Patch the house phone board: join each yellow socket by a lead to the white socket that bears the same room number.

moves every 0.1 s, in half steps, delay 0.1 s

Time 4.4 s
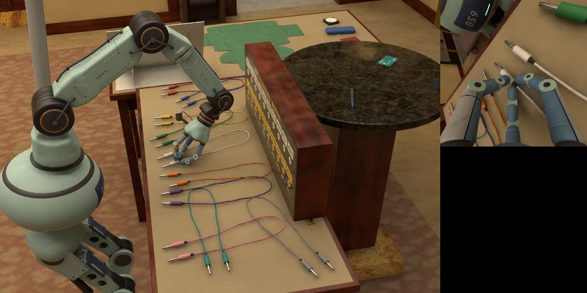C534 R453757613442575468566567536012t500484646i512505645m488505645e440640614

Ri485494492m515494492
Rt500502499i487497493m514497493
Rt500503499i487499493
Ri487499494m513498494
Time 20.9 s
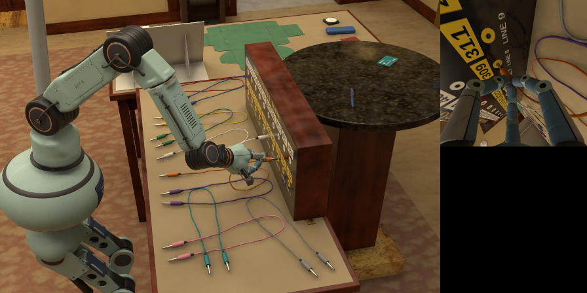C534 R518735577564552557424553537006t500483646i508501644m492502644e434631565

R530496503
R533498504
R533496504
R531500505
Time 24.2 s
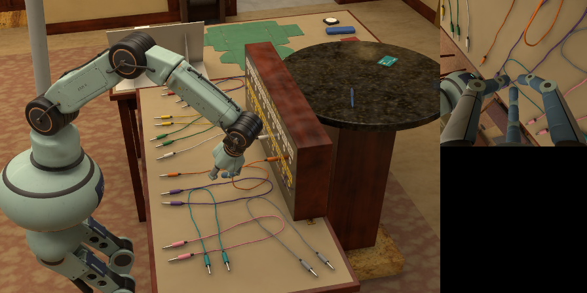C534 R487731558467586539530548418016t500484646i514508647m486508647e437635565

R466524490517422502500
R463530489517422506500
R462536490517424509500
R461544493514430513500
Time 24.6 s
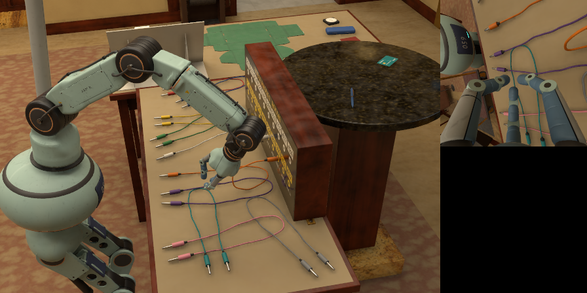C534 R479736556449582525569557455016t500484646i514508647m486508647e441640566

R462550494509440516500
R468550498505458513500
R476544498502476508500
R486530499501488502500
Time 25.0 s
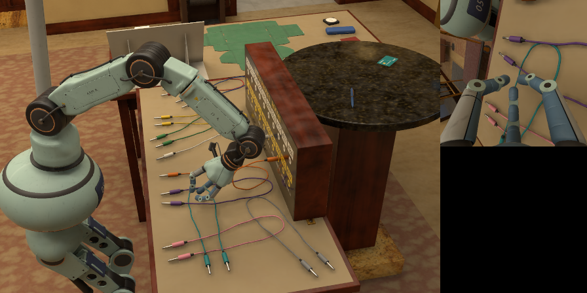C534 R470746554434575506575566492016t500484646i514508647m486508647e445646570

R491518501
hold
hold
hold
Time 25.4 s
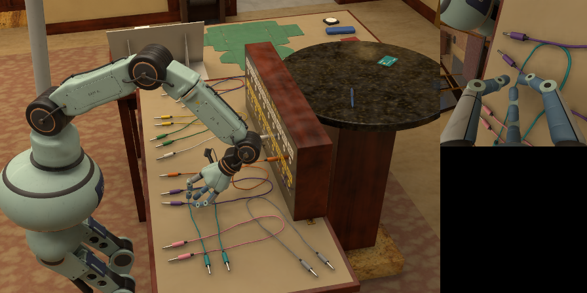C534 R468750554433575503574567497016t500484646i514508647m486508647e446647571

hold
hold
R487500505
R471502510501502497500
R459508517499502494500
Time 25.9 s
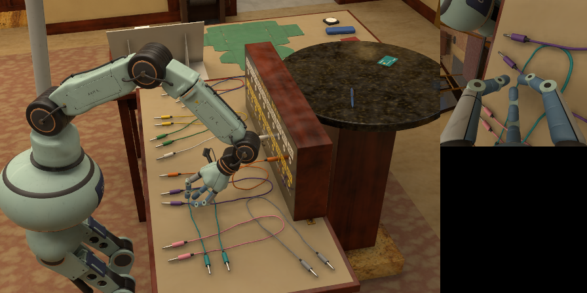C534 R466750554434575503575566496016t500484646i514508647m486508647e446646571

R455516517499502494500
R464528514
R479534508
R491528505
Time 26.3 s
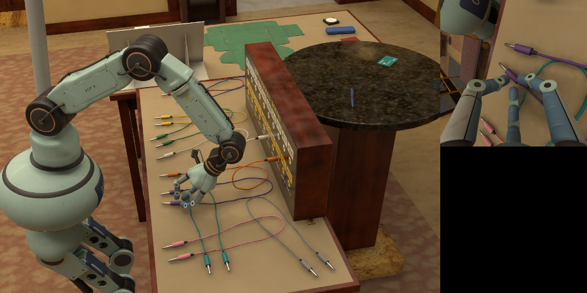C534 R458755558436577504577564495016t500484646i514508647m486508647e443641572

R498516501
R498510501501500497500
R497508499i501505501m500504501
R497508499500500500500i501506502m500506502
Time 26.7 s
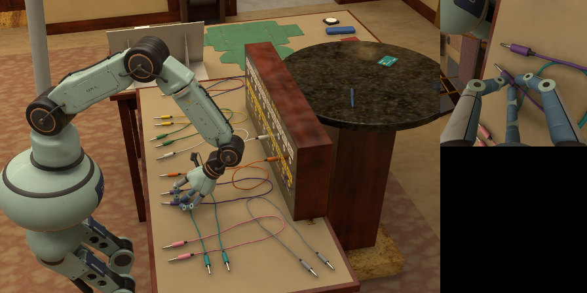C534 R458757558437578504577563495013t500484646i513504645m486504645e444642572

Rt500501500i501507502
Ri489497498m511498498
Ri479493489m522493489
Ri480494490m520494490
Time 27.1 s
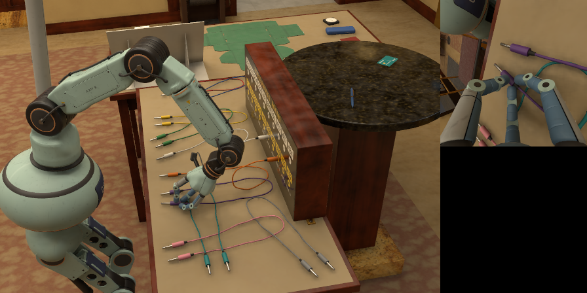C534 R457757558437577504577563495010t500483647i510503645m489503645e444642572

Rt500504499i485496492m515496492
Rt500505498
Rm514497493
Rt500506498m514496493
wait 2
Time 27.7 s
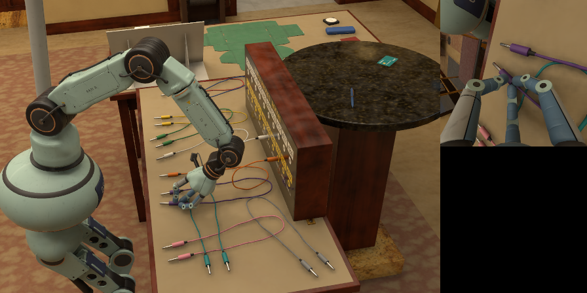C534 R457758558436577504577564495008t500481647i509501644m491501645e444642572

hold
R498488501
R500468500499504498500
R507440496496516500500
R513420495492530502500t500502500
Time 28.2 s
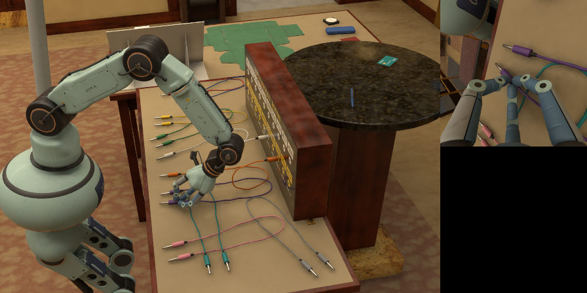C534 R457755558437577504577563494006t500485647i508501645m491501645e442640572

R524420493489550504500t500501500
R529434490486566508500
R535450489485576511500
R535464489486578513500
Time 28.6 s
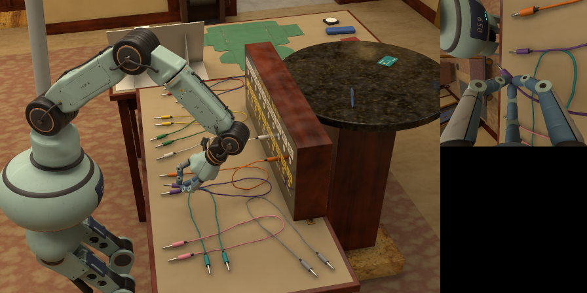C534 R462738557439576520567564463006t500484647i508501645m491501645e438635569

R535474489487578514500
R533480490488580516500
R533484490492580518500
R533488490497580518500
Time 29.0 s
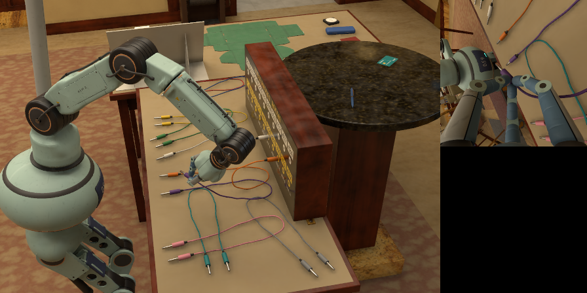C534 R470732555450574545527563427006t500484647i508501645m491501645e437637560

R535490489499580519500
R532490491499578519500
R532490491502580520500
R533490492506580518500
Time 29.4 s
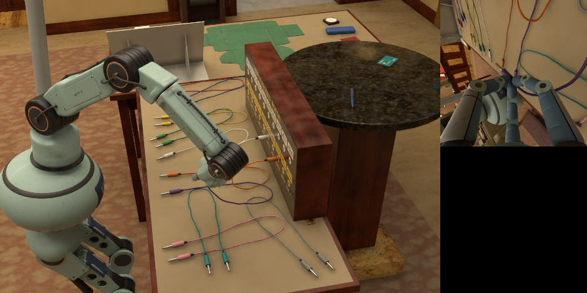C534 R478729554473569567473562426006t500484647i509501645m491501645e434638553

R535490493509580516500
R536492495511578515500
R541496499514580515500
R546500503516580512500
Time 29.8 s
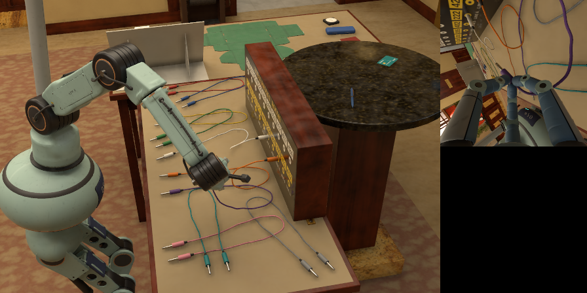C534 R487727553508563577430558459006t500484647i509501645m491501645e429634549

R554506510517576509500
R563512516516572507500
R573524527514560504500
R576532532510544501500
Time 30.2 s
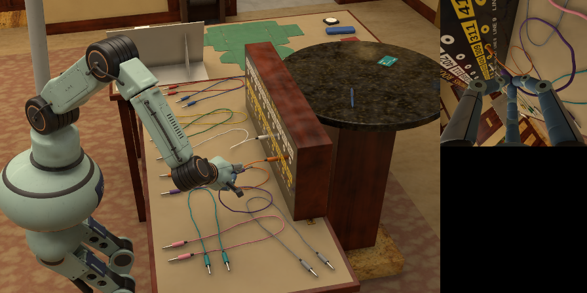C534 R500728554546556569416553512006t500484647i509501645m491501645e426630551

R564532530505526501500
R547524526502512499500
R529516518
R514508508
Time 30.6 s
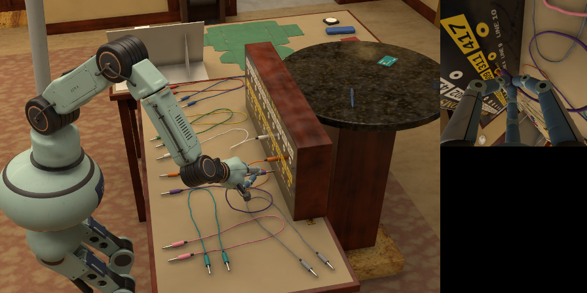C534 R514734560560554560421551533006t500484647i509501645m491501645e432633555

R505502504500500500500
hold
hold
hold
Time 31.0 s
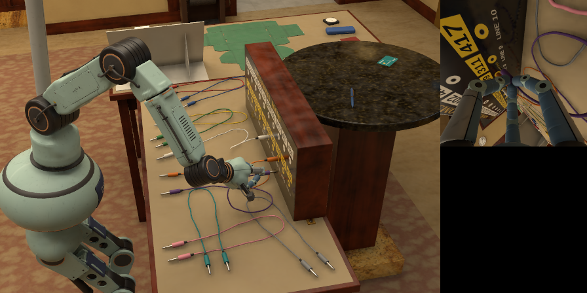C534 R516735561560554559421551534006t500484647i509501645m491501645e433634556

hold
R502500503499506498500
R505500504499510498500
R507498505499508498500
R511498503
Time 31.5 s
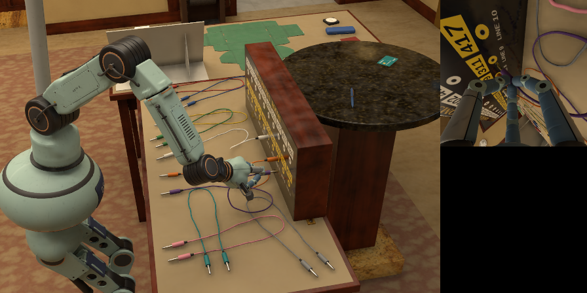C534 R516735561563553557423552536006t500484647i509501645m491501645e433633557

R515500503
R520500502
R523500503
R525498504
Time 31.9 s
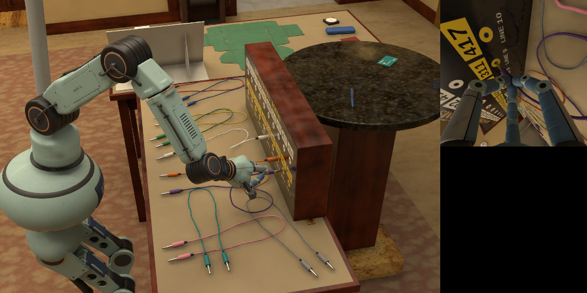C534 R520735562564553556423552537006t500484647i508501645m491501645e433634558

R527498503
R529496502
R530498503
R531498505
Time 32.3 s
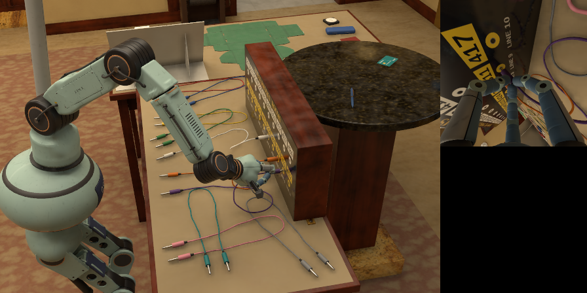C534 R524735562563554556423552537006t500485647i509502645m492502645e435636558

R526500505
R518500503
R516502504
hold
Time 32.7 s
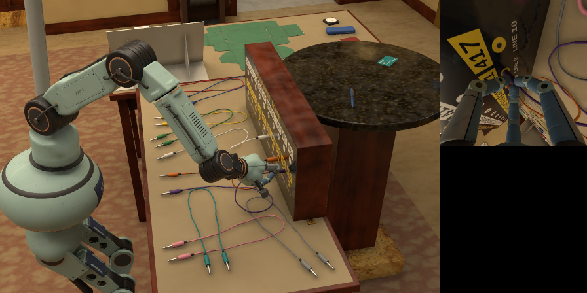C534 R527734562563554556423552537007t500485647i509505646m492505645e436638558

hold
R500502504t500499500i506503501m493503501
R489502502i506504501m492503501
R488502500i506505502m491504502
R489500497i503503501m496502501
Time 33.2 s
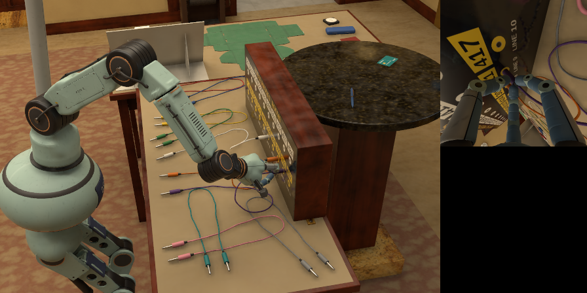C534 R527734562563553556423552537012t500485647i512506646m489507646e436637558

R486494492500494504500i500500501m500500501
R479488484497486511500i499499500m502499500
R466480474493470516500
R451472464490454518500
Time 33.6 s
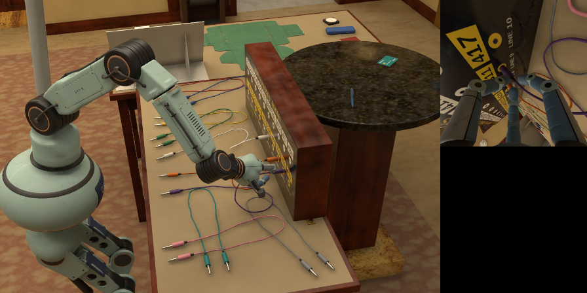C534 R523733561559556558420550533017t500484647i515509647m485508647e435636557

R444472456485438518500
R443476454481430516500
R447480457479426512500
R451480459481422507500
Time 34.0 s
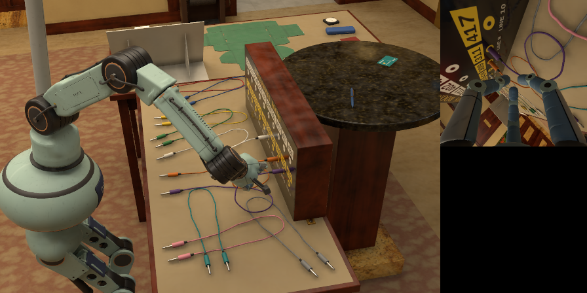C534 R511728553524568569409541492016t500484647i514508647m486508647e435640551

R455482463482420501500
R458484464483418498500
R462486467484416496500
R466488469486416492500
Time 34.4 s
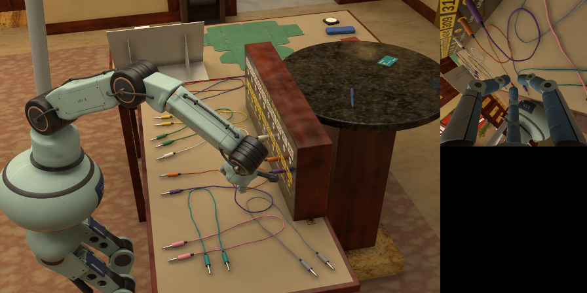C534 R500724544484578561430535438016t500484647i514508647m486508647e439649550

R469490472489414490500
R475490473494416490500
R479492473496414489500
R484494472497414488500
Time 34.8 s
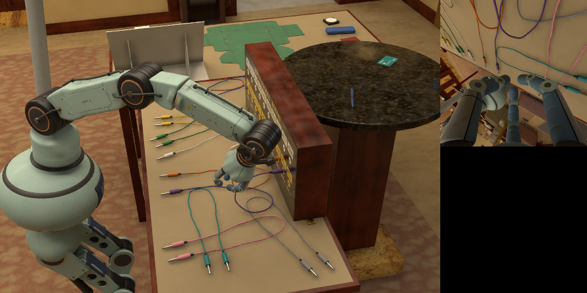C534 R492722537460584537482532407016t500484647i514508647m486508647e442651553

R488496475503414489500
R493496476504416491500
R499500478507414491500
R503500477508416493500
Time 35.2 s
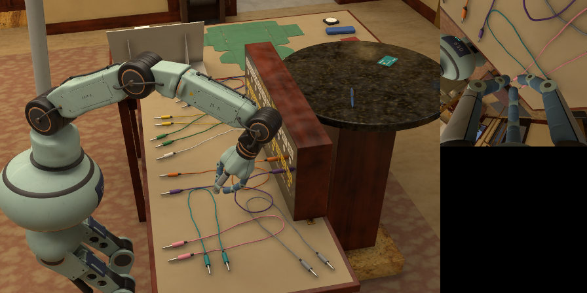C534 R489721530453588509543532416016t500484647i514508647m486508647e442645559

R508502479509418495500
R515502478509416499500
R520504479508416502500
R527508482509418504500
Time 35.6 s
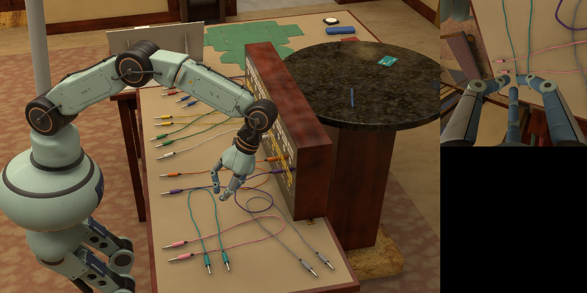C534 R491721524458590487585534460016t500484647i514508647m486508647e440640564

R534508483507418505500
R538510482504420507500
R541512483502420508500
R546512484501420509500
